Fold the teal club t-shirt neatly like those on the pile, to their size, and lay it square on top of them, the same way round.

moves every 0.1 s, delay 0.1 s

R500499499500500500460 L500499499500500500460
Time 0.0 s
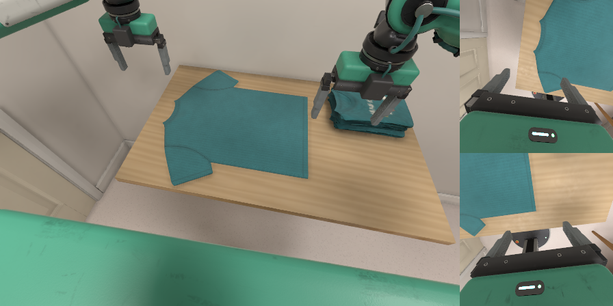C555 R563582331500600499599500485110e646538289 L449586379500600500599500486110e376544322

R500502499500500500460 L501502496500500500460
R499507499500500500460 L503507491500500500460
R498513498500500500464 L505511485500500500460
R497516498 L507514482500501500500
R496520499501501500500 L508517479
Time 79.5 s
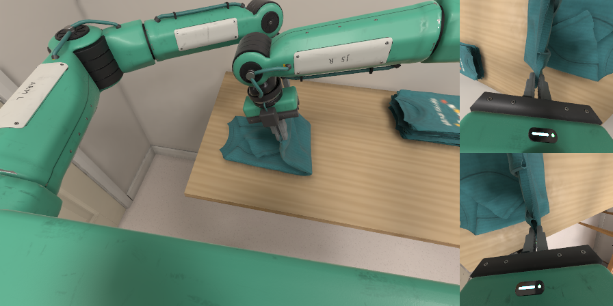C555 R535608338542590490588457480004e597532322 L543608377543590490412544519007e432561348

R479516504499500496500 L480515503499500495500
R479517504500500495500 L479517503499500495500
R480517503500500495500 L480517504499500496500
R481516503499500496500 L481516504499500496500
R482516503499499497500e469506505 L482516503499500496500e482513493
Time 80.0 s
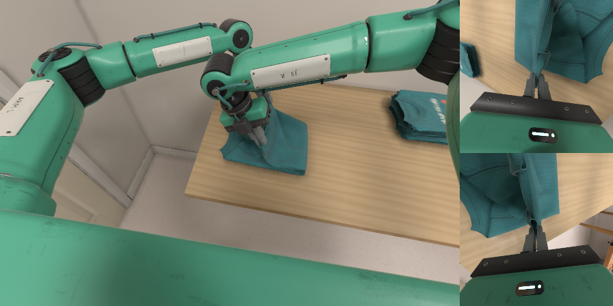C555 R524617341550586489584449481004e581538327 L532617380550586489416551519007e420570345

R482516503499499497500e466499503 L482516503500500496500e483511493
R483515503500500496500e467504503 L482515502500500496500
R484515503500500497500e472512503 L484514503499500497500
R485514503500500497500 L486514503499500497500
R487512503500500497500 L488512502500500497500
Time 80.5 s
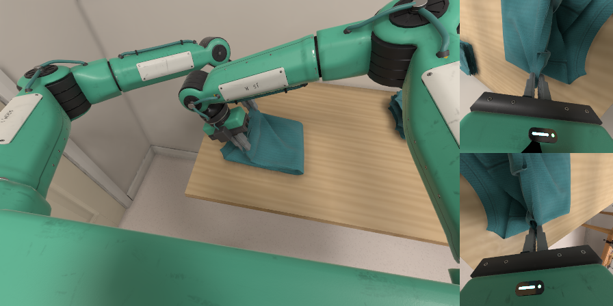C555 R515626343556582488580443482004e565542329 L523626382556582487420557518007e412576341

R488512502499500497500 L487512501500500497500
R489510501 L489510501499500498500
R491509501500500498500 L490509502499500498500
R493507501 L493507501500500498500
R494505500500500499500 L494506500
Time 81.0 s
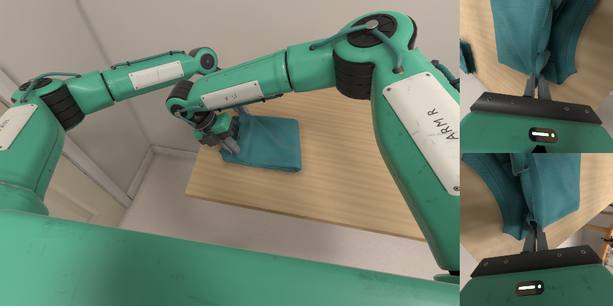C555 R509632345560579487577439483004e556547329 L516632383559579487423561517007e406581338

R497503500 L497502500
L499500500
R501499499
hold
hold
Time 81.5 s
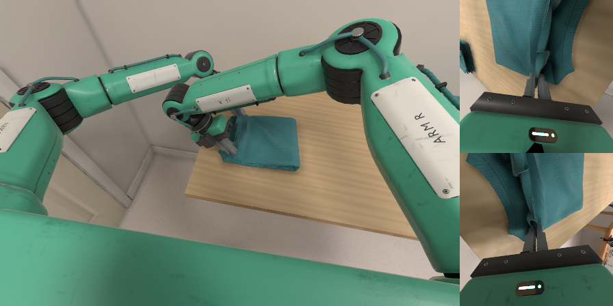C555 R507633345560579487577439483004e555548329 L515633383560579487423561517007e406582337

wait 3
R502499499
hold
hold
R500500499
R499500499500500499500 L499499499500500498500
R499500499499500497500 L497500499499500495500
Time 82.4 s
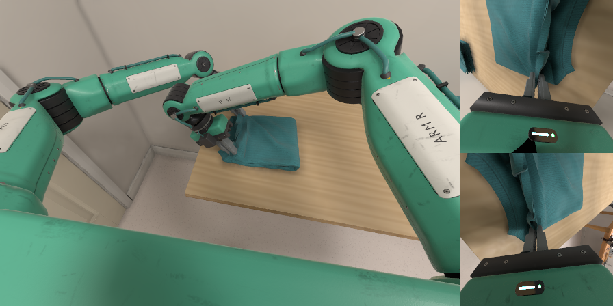C555 R507633345560579487577439483004e554549329 L515633383560579487423562518007e405582337

R498500498499500495500 L495501499498500493500
R497501498499500495500 L495501499498500493500
R498501498500500497500 L497500498499500495500
hold
hold
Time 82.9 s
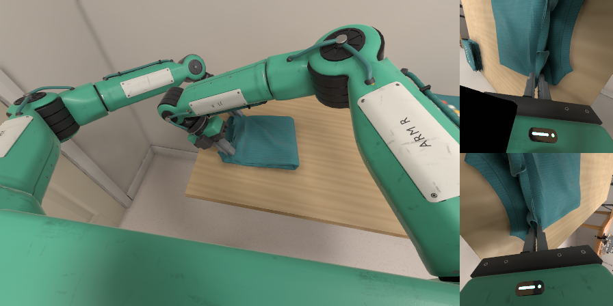C555 R506634345565575485573433483004e550550328 L513634383568572485430570516007e402586334

L501499499
R500499499
hold
R500498499500500500520 L500498499500500500517
R500497499500500501500 L500497499500500501500
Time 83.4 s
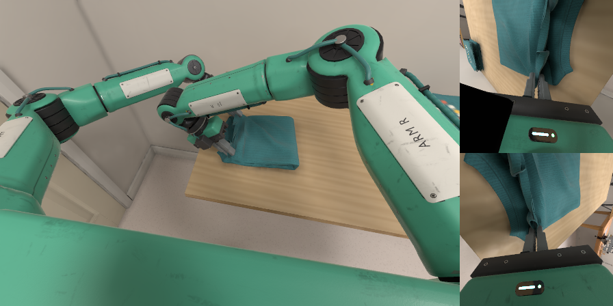C555 R506634345565575486573433483004e550550328 L513634383568572485430570516007e402586334

R499497499500500502500 L499497499501500502500
R499497499501500502500 L499497499501500503500
R498497500501500504500 L498497499501500505500e502489505
R496498500502500508500 L496498500502500509500
R495499500503500511500 L494499500503500512500
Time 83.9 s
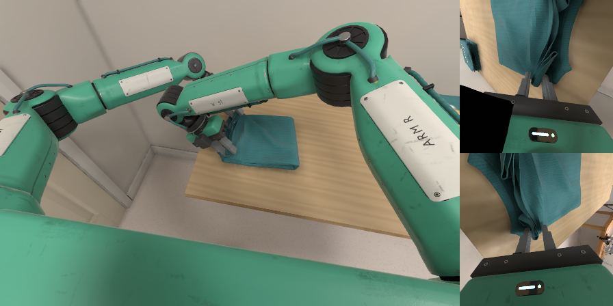C555 R505633345561578486576438483024e553549328 L512633383563576486426565517024e403581336

R494500500503500512500 L494500499503500513500
R493500500502500512500 L494499500503500513500
R493500500502500511500 L494499500503500513500
R492498501503500512500 L492498500503500514500
R490496501503500514500 L490496500503500514500
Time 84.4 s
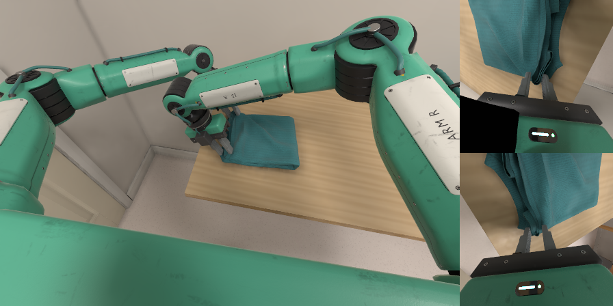C555 R501633345543590490588456480024e562547329 L507633384543590490413544520024e406573339

R489494501503500515500 L488494501503500515500
R488494500503500515500 L488494501504500515500
R490491500503500513500 L491491500503500513500
R496485500503500510500e518492499 L496485499502500511500e512481507
R500481500502500509500 L499481499502500509500
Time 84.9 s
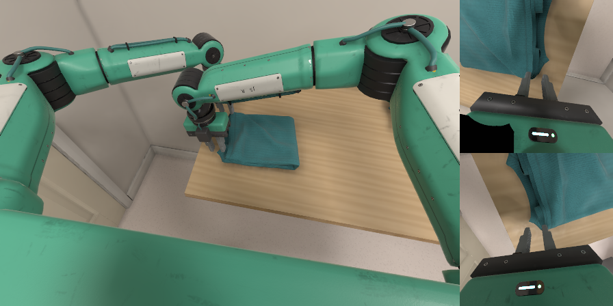C555 R495630346519598496596480479024e572545329 L501630385519598496404520521024e410564343

R501480499502500508500 L501479498502500508500
R501485499502500506500 L501485498501500506500
R501492499 L501492499501500503500
R500498499500500501500
hold
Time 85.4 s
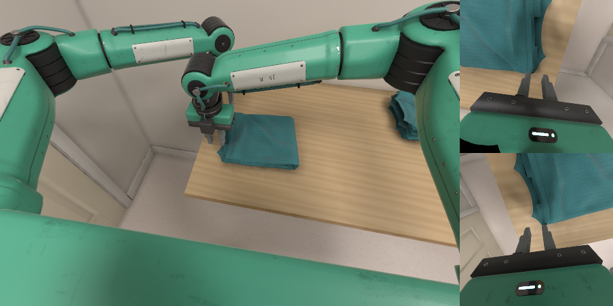C555 R495622346509600499597491478024e578542328 L501623385509600498403509521024e413559344

hold
R503498497500508500520 L503498499500500501520
R505498495501515500500 L505498498
R506498494502518500500 L507498498
R507498494502518500500 L507498498499500501500
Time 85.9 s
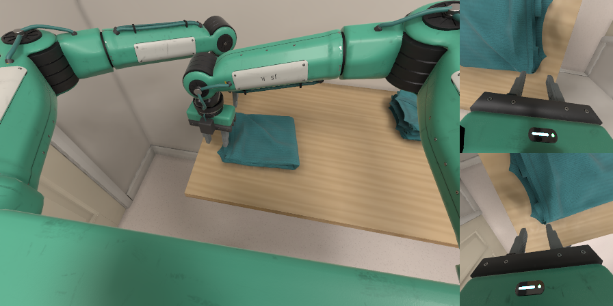C555 R496622345508600498593491464044e579542328 L503622385508600498403508521044e415559345

R508497495501518500500 L507497498
R509498495501518500500 L508497498500499501500
R509498494502518500500 L510498497500499501500
R510498494502518500500 L510498497
R511498494501519500500 L511498497499500501500
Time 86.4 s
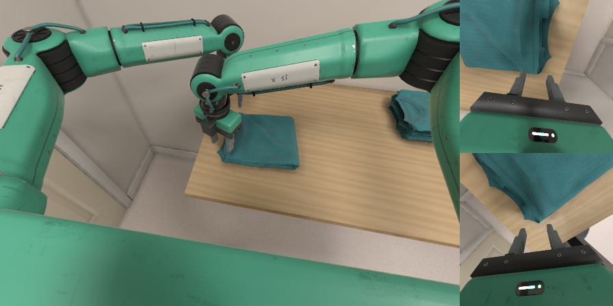C555 R500622343508600498576493435044e584540327 L507622384507600497402507520044e420558346

R512499494501519500500e511493497 L511498497499499502500
R513499494502518500500e510494497 L512499497
R513498495502518500500e511496497 L512499497500499501500
R513498494501518500500 L513499496499499502500
R514499495501518500500 L513498497
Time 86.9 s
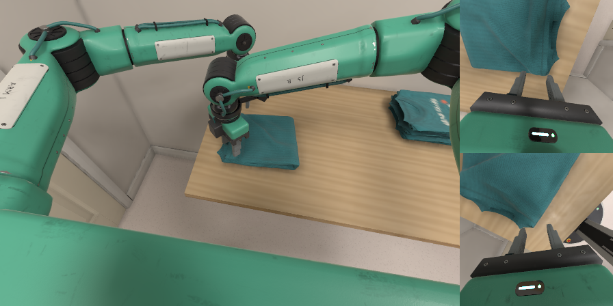C555 R507621340507600498549495413044e590537325 L513622383504600496402505519044e427558347

R515500495502518500500 L514499497500500502500
R515499495502518500500 L514499497500499502500
R515499494501518500500 L515499496499499502500
R516499495501518500500 L515499496
R516499495502518499500 L515500497499499501500e520498502
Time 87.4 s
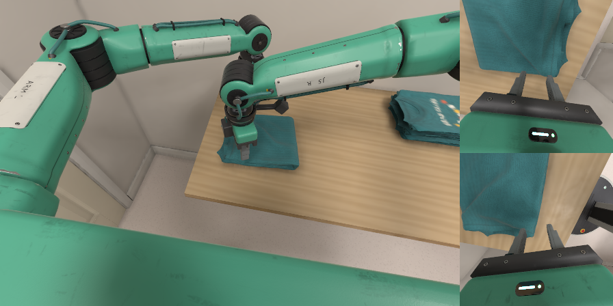C555 R514622338507600498516497401044e598535323 L520621382500600494402501518044e435558348

R516499496502518499500e512496495 L515499497499499502500
R516500495501517500500e514495494 L515499497500499502500
R517500496501518501500e514498494 L516499496500499502500
R516501496501518501500 L516501496499499502500
R516500497502518502500 L515500497499499502500
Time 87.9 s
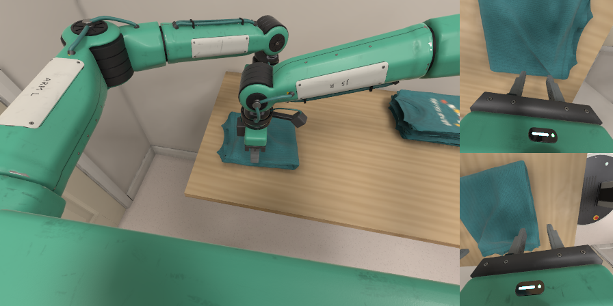C555 R523622336506600499482500402044e606533319 L529622381497600493401498516044e446557349

R516500496502518503500 L515501496499499502500
R515500497501518503500 L515500496
R515500497501518503500 L514500496499499501500
R515501498501518503500 L514500497499499502500
R515501498501517503500 L514501497
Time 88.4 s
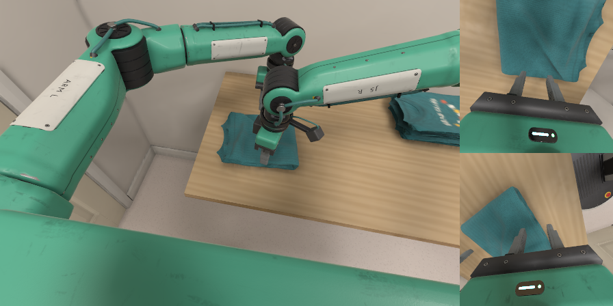C555 R532622335501600500450500413044e617534314 L537622379494599491401495514044e456558348

R514501498501518503500 L514501497500499502500
R513500498502518503500e516500489 L513501497
R513500499502518502500e514499490 L512500497499499501500
R513501500501518502500e515502490 L511500496499499501500
R512502500501518503500e515504490 L512501496499499502500
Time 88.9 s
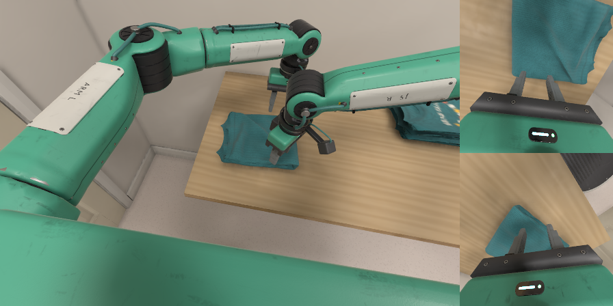C555 R539623335496600503424499435044e626534308 L544623378491599490401493512044e465559346

R512501500501518503500e514504490 L511502497
R511501500501518503500e513503490 L510501497500500501500
R509501500501518503500 L508500498500500501500
R509501501502518503500 L509500498500499501500
R509501501502518503500 L508501498500499501500
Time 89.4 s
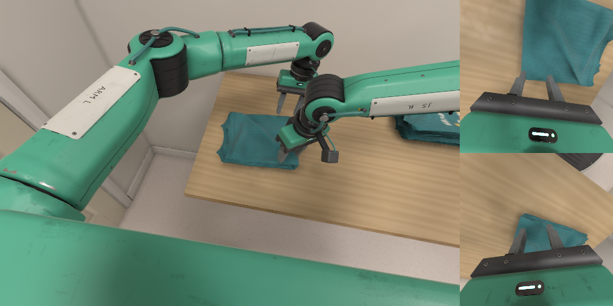C555 R546624335492599507407495464044e633536302 L550624378489599489401490511044e473559344

R509501501501518503500 L507502497499500501500
R507501501501518503500 L506501498
R506501502501518502500 L505501498
R505501502501518502500e505501496 L504501498500499501500
R504500503502517503500e504501496 L504501498
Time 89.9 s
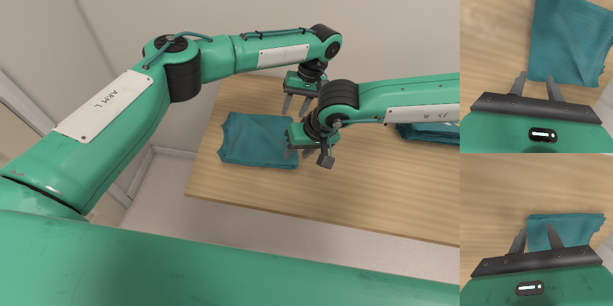C555 R550625336490599513401490498044e637538298 L554625377487598488401489511044e479561342

R502499501501510502500
hold
hold
hold
hold
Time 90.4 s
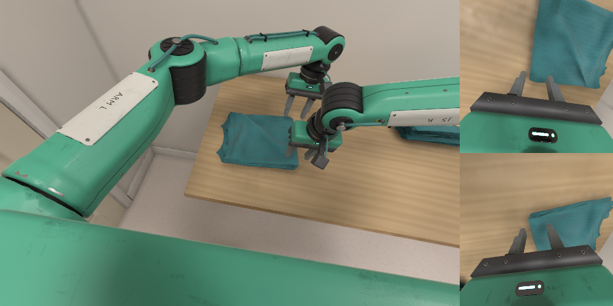C555 R551626337489598515401488510044e638538297 L555626377487598487401488510044e480561342

hold
L498499499
R498499499
hold
L498498499
hold
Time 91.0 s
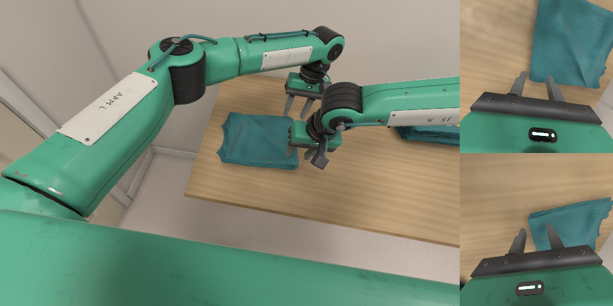C555 R551626337489598515401488510044e638538297 L555626377486598487401488510044e479561342

hold
R499507501 L498507501
R499515502 L498515502
R500519503 L498519502
R500518502 L498518502
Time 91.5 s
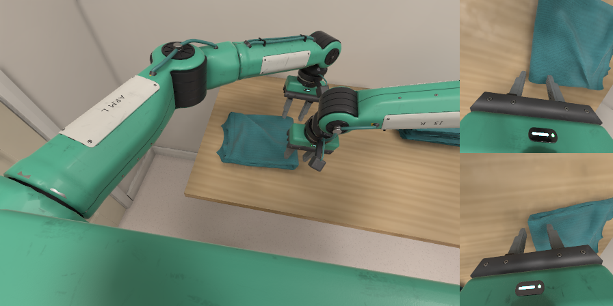C555 R551631338489598515401488510044e637541299 L555631378486598487401488510044e480564341

R499514500 L498514501
R499510500 L499510499
R500508499 L499508499
R500508499 L499507499
R499506499e497501503 L499505499
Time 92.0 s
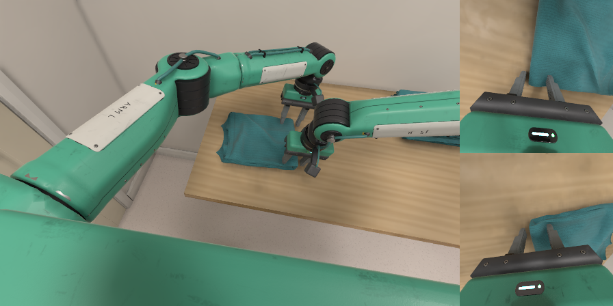C555 R552637338489598515401488510044e637546300 L554637378486598487401488510044e481568340

R499503499e496499503 L499504499
R499502500e497503502 L499503499
R499503499 L499502499e503501498
R499502499 L499501499e502499498
hold
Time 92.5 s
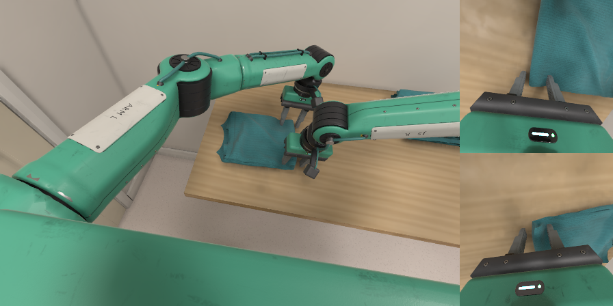C555 R551639339489598515401487510044e636545301 L555639379486598488401488510044e482568340

hold
hold
R498501499500501499497 L498501499500500499497
L497501499
R497501500500500499497 L497501499500500500497
R497502500 L497501499
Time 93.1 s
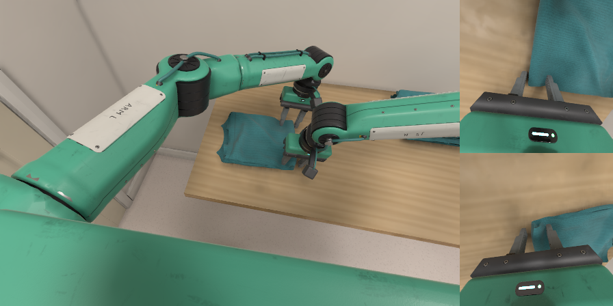C555 R551639339489598515401488511039e636545301 L554639379486598488401487510038e481568341

R498502499500500500497 L497501499500500499497
R497501499
R497502500500500499497 L497502499499500499497
R497502500 L496502499
R498502499500500499497 L496502499500500500497
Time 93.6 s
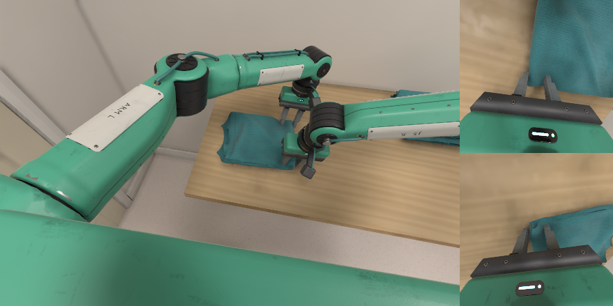C555 R550639339489598515401488511033e635546302 L553639379487598487401488511033e480568341

R497502500 L496502500
R497502500500500500497 L496502500500500500497
hold
R498502500500500499497 L496502499500500500497
R497502500 L495502499
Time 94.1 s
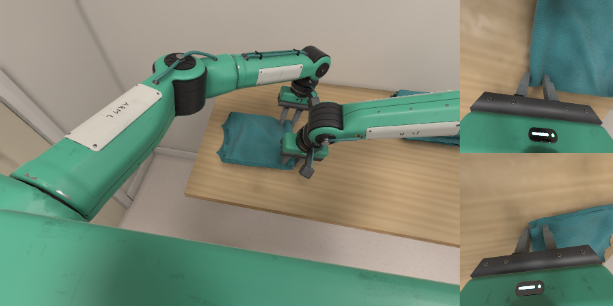C555 R549639339489598516401487511024e634546303 L552639379486598488401487511025e479568342

R497503500500500499497 L496502500500500499497
R497503499 L496502500
R497503499499500500497 L496503500500500500497
R496503500 L496503500
R497503500500500500497 L497503499500500500497
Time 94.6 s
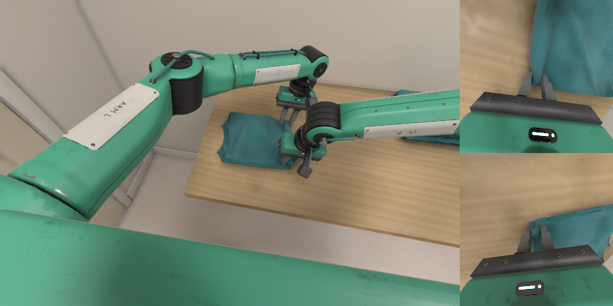C555 R548639339489598515401488511020e634546304 L551639379486598488401488511021e477568342

hold
R499503499500500499497 L498503500500500500497
hold
R499503499500500500497 L498503499500500500497
hold
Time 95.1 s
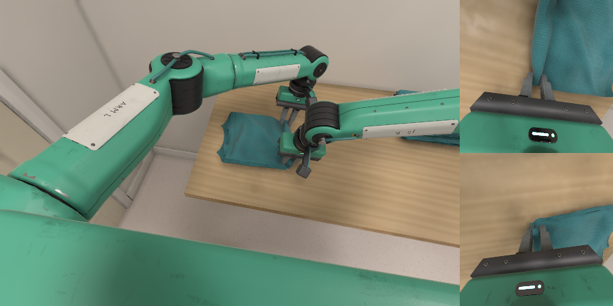C555 R548639339489598516401487510014e634546304 L551639379486598488401488511015e478568342

R500503500499500499497
hold
hold
R499498499500500499496 L498497499500500499495
R499493499 L498492500
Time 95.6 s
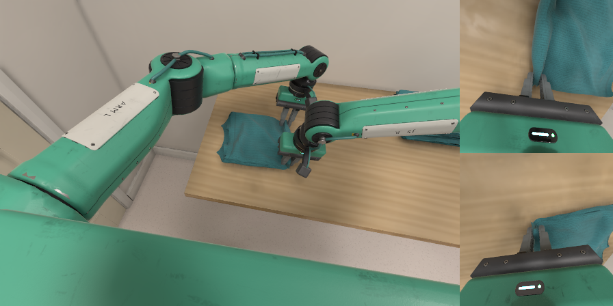C555 R548638339490598515401488510010e633546304 L551638379487598488401488511012e477568342

R498489500500500499497 L497489500500500499496
R497487500500500498500 L496487499500499498500
R496485499 L495485499500500498497
R495485499500500498500 L495484500500500498500
R495483499500500498497e493487503 L495482500500500498500e494490503
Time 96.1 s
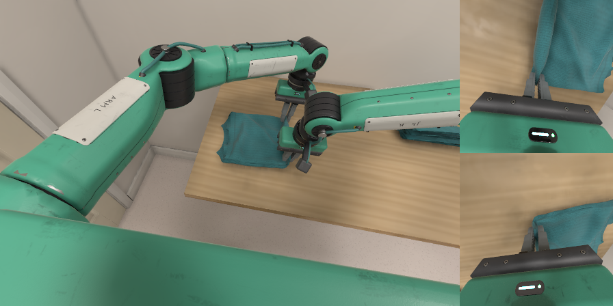C555 R546631339492599515401491510008e632542304 L549632379489599488401491510007e472565344

R494481500500500498500 L494481500499500498500e492489503
R493480500499500498500 L493480500499500498500e493490503
R492479500499500497500 L492478500500500498500
R491478500500500497500 L492477500500500498500
R491478500500500497500 L491477501500500497500
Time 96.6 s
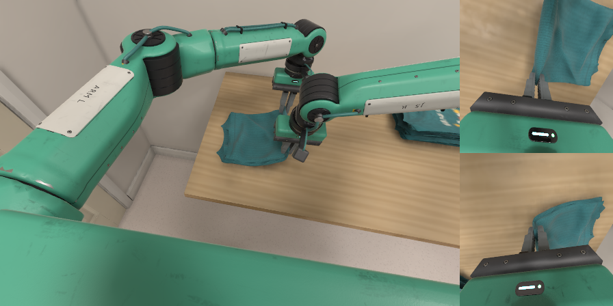C555 R543621339496599514401495510008e628534306 L546621379493599487401494510007e466558346

R490476501 L490476501500500497500
R489475501500500497500 L489475500500500497500
R489475500500500497500 L489475500499500498500
R488475500500500497500 L488474501499500498500
R488475501 L488475501500500498500e487486501
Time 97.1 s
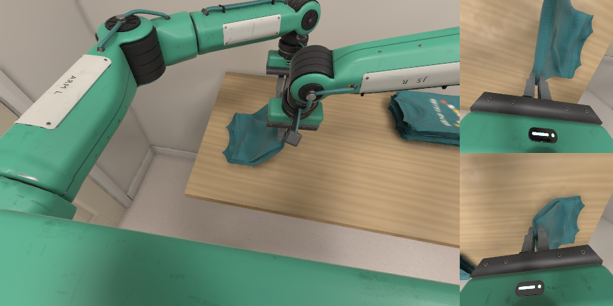C555 R538608340501599514401499510008e622526307 L541608380498599486401499511007e458553348

R487475501e488486502 L487475501
R487475501e489486502 L487474500
R487475501e490487502 L487474501
R488476501e490490502 L488477501
R488477501e490491502 L488477501
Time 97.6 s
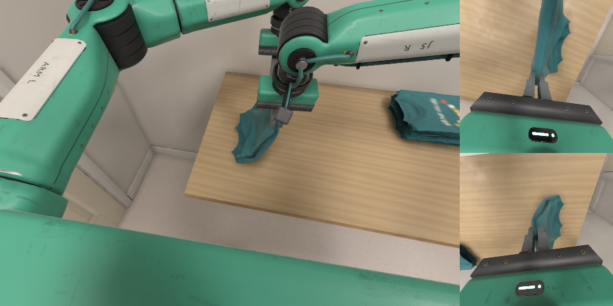C555 R531594341501599514401500510008e617518308 L535595381499599486401500510007e451545348

R488478500e490491502 L488477501
R488478500e491491501 L488478501
R488480500e490492502 L488480500
R489482501e490493502 L489482500
R490483501 L490482500
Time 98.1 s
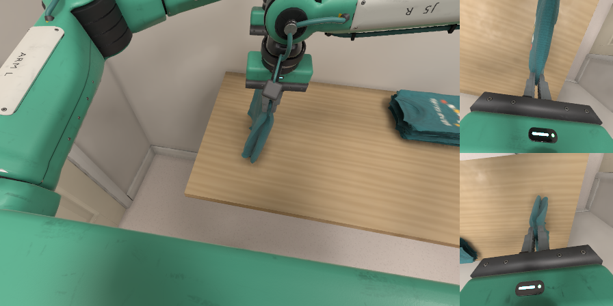C555 R525584342502599514401500510008e612513308 L529584382499599486401500510007e446539348

R491484501 L491483500
R491485500 L492485500
R492487500 L493488500
R494489500 L494489500
R495491499 L495491500
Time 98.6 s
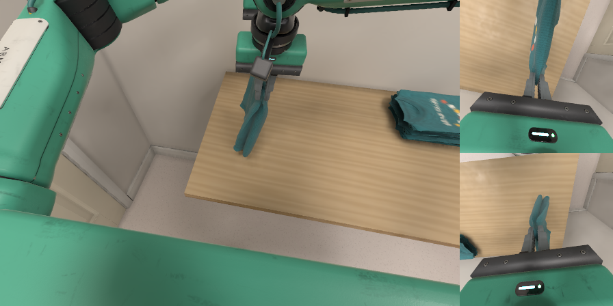C555 R521576343501599514401500510008e608509308 L525576382499599486401500510007e444536347

R497495499 L497494499
R499498499 L498498499
hold
hold
L500499499
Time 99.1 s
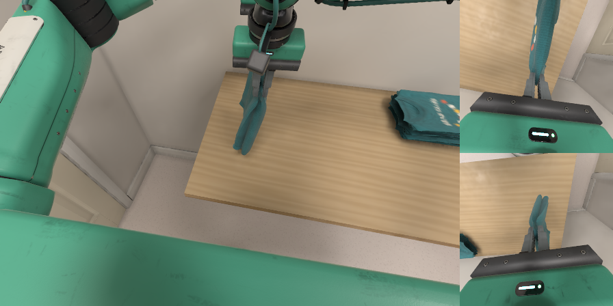C555 R520575343501599514401500510008e608509309 L524575382499599486401500510007e443536347

hold
hold
L501499499
hold
hold
hold
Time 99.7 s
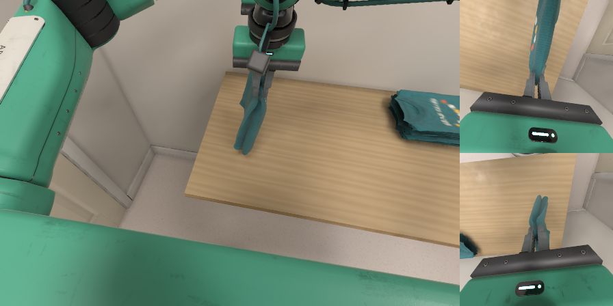C555 R520575343501599514401500510008e608509309 L524575383499599486401500510007e443536347

hold
L499499498
R502499499499497500500 L497499499500497500500
R505499499499493500500 L494498500500493500500
R507498500499490500500 L493498500499490500500
R507498500499489500500 L492498500499489500500
R507498500499489500500 L492498499499489500500
